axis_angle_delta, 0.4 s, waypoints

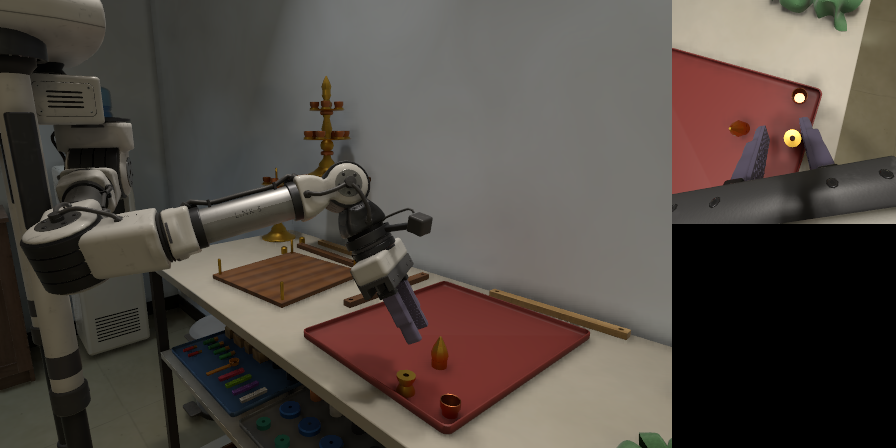R 498 -601 109, 22 -44 -87, -89 -46 0, 37. Base. Camera 58 -953 387, 63 75 -22, 77 -64 -1

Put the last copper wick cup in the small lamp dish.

position: 0.1 -6.8 -5.0; rotation: -0.14 -0.23 -0.96 2.0
base: 0.0 0.0 0.0
